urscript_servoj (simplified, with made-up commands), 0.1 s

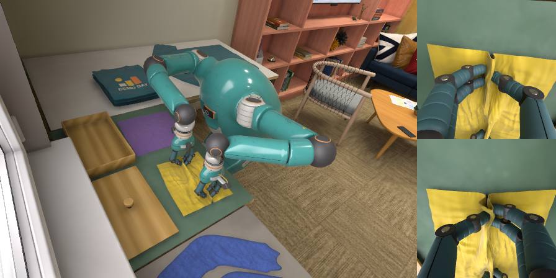R joints 143 8 -85 74 -74 83 88, 395 215 15, 0 0 -100, -99 -12 0, 0, tips 0 -3 139, 12 13 143, -12 9 144. L joints 130 121 -94 133 -78 84 45, 368 387 15, -2 0 -100, 99 12 -2, 6, tips 0 15 143, 12 -9 145, -12 -9 145. Torso joints 242. Base. Camera 726 820 724, -46 -62 -64, -86 49 14
right: servoj([2.4956, 0.1472, -1.4833, 1.2967, -1.2937, 1.4411, 1.5380])
right: rq_move(255)
right: set_thumb([0.000, -0.003, 0.139])
right: set_index([0.012, 0.013, 0.143])
right: set_middle([-0.012, 0.009, 0.144])
left: servoj([2.2696, 2.1102, -1.6362, 2.3129, -1.3645, 1.4649, 0.7878])
left: rq_move(242)
left: set_thumb([0.000, 0.015, 0.143])
left: set_index([0.012, -0.009, 0.145])
left: set_middle([-0.012, -0.009, 0.145])
set_torso([0.242])
set_base([0.000, 0.000, 0.0000])

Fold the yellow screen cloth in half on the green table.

right: set_thumb([0.000, 0.006, 0.136])
right: set_index([0.012, 0.007, 0.141])
right: set_middle([-0.012, -0.002, 0.139])
left: servoj([2.2672, 2.1094, -1.6392, 2.3132, -1.3673, 1.4605, 0.7880])
left: rq_move(255)
left: set_thumb([0.000, 0.001, 0.138])
left: set_index([0.012, 0.003, 0.140])
left: set_middle([-0.012, 0.003, 0.140])
set_base([0.000, 0.000, -0.0001])
